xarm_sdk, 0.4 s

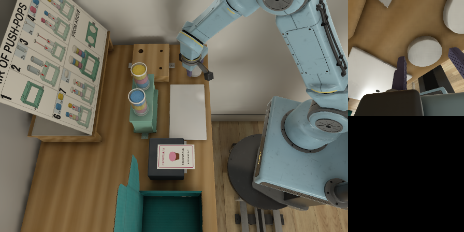R 504 -97 26, 0 -1 -100, -36 -93 1, 65. Base. Camera 393 413 813, 14 -37 -92, -96 -30 -2
arm.set_servo_cartesian([504.1, -97.1, 26.3, 179.7, 0.0, -21.0])
arm.set_gripper_position(771)
base.move(0.0, 0.0, 0.0)

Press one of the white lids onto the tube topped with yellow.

arm.set_servo_cartesian([503.3, -98.9, 14.1, 179.7, 0.0, -21.0])
base.move(0.0, 0.2, 0.0)
